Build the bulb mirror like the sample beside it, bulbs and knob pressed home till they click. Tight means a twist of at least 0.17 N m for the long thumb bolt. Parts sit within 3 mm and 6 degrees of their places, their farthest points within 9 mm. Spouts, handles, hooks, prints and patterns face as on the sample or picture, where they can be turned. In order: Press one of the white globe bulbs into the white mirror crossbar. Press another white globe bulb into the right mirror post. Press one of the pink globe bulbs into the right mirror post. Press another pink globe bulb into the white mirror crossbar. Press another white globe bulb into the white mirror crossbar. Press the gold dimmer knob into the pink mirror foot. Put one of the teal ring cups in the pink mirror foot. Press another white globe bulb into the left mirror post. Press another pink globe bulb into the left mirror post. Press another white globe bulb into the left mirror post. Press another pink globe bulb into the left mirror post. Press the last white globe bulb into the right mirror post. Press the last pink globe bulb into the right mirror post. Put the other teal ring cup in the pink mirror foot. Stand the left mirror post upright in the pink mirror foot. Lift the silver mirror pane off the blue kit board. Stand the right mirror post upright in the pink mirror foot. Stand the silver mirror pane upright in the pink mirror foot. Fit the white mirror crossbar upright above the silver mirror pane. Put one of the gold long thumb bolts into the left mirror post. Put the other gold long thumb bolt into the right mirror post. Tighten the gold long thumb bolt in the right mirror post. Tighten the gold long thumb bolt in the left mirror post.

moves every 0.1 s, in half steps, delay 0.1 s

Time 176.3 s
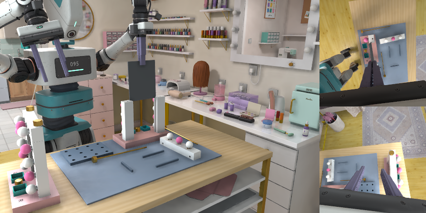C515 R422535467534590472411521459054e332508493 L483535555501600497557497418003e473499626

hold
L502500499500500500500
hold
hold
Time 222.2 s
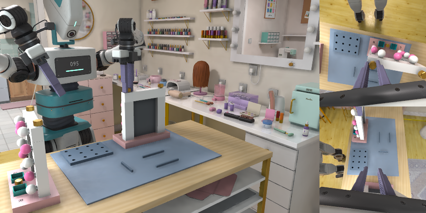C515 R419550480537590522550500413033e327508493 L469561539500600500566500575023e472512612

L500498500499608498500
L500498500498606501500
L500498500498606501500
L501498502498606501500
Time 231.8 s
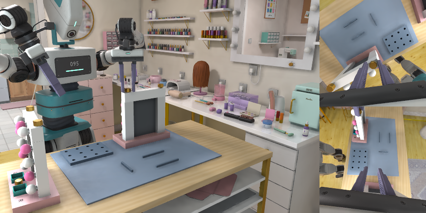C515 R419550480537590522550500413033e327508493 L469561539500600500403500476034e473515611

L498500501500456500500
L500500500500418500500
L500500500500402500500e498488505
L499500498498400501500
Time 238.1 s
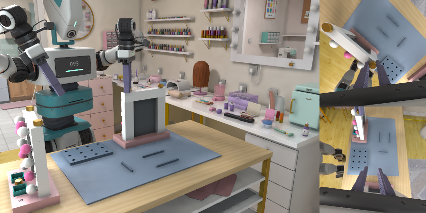C515 R419550480538590522550500413033e327509493 L469561539500600500472500404023e472513611

L502500499500602500500
L502500499500602500500e500502500
L502500499500602500500
L502500499500594500511
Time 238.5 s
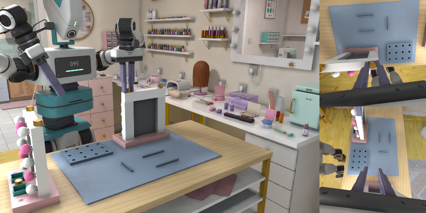C515 R419550480538590522550500413033e327509493 L469561539500600501412500452023e472514611

L502500499500558500500
L500500500500520500500
hold
hold
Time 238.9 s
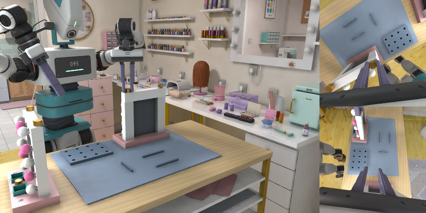C515 R419550480537590522550500413033e327509493 L469561539500600501403500476033e473515611

L500500500
L500500500498492501500
L500500500498456501500
L500500500500418500500
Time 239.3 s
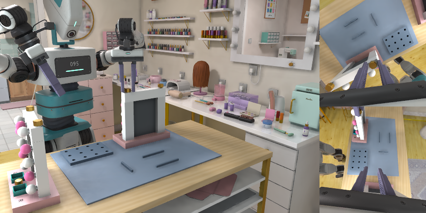C515 R419550480537590522550500413033e327509493 L469561539500600500407500462034e473515611

L499500498500402500500
L499500498500398500500
L500500500500398500500
L500498500500398500500
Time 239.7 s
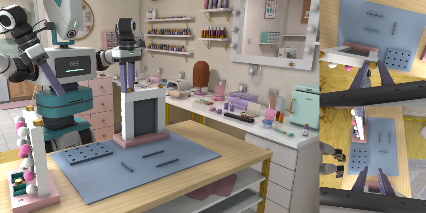C515 R419550480537590522550500413033e327509493 L469561539500600500460500408034e472513612

L500498500500398500500e495486504
L500500500500398500500
L498500501500400500500
L500500500499400503500
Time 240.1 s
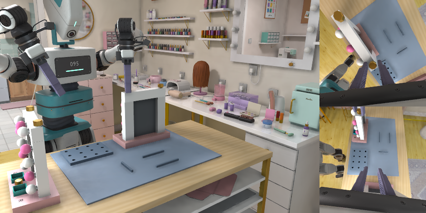C515 R419550480537590522550500413033e327508493 L469561539501600500527500404034e472511612

L500500500498398501500
L500500500500398500500
L500500500500398500500e493484503
L500500500500398500500
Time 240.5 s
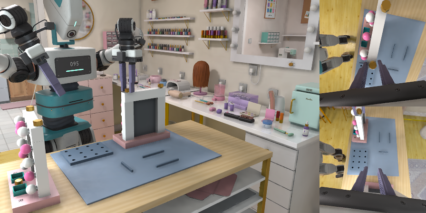C515 R419550480537590522550500413033e327508493 L469561539500600500587500451034e471509613

L500500500500398500500
L500500500500398500500
L500500500500398500500
L500500500500400500500
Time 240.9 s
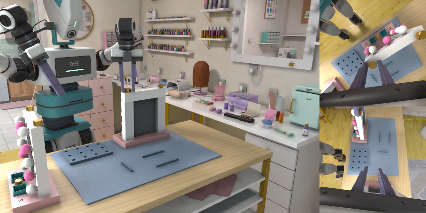C515 R419550480537590522550500413033e327509493 L469561539500600500596500527034e470506613

L500498500500400500500
L500500500500398500500e491484504
L500500500500398500500
L500498500500398500500
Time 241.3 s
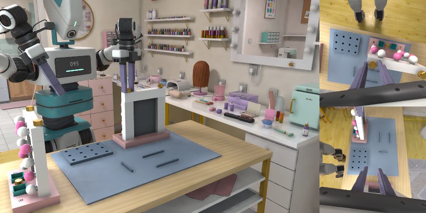C515 R419550480537590522550500413033e327508493 L469561539500600500549500587034e468503613

L500500500500398500500
L500500500500398500500
L500500500500398500500
L500500500500398500500e483480501
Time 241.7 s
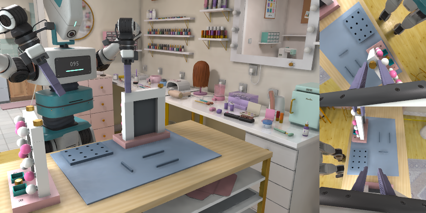C515 R419550480537590522550500413033e327508493 L469561539500600500473500596034e466501614

L500500500500400500500
L500500500500406500500
L500500500500442500500
L500500500500480500500
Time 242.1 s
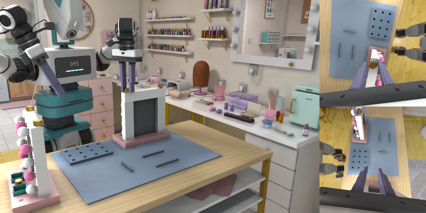C515 R419550480537590522550500413033e327509493 L469561539500600500416500555034e463497614

hold
L500500500500502500466
hold
hold
